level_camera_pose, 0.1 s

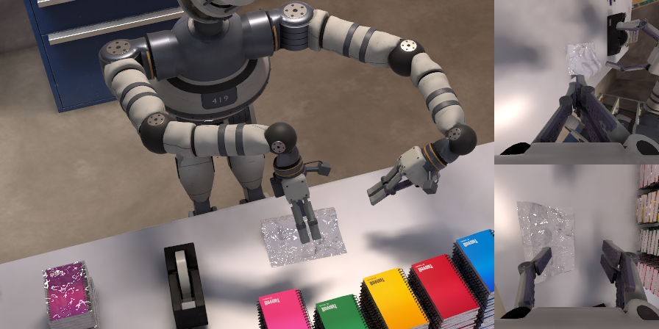R 53 1468 1124, 21 94 -26, 16 -29 -94, 85. L 219 1480 1207, -78 60 -16, -61 -79 2, 0. Camera 1576, -4 75 66, 100 5 0
R513867531521594474516471406085 L555870552422560484439421502000

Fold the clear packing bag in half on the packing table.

R512861536524591465516461409085 L555870552422560483439421502000
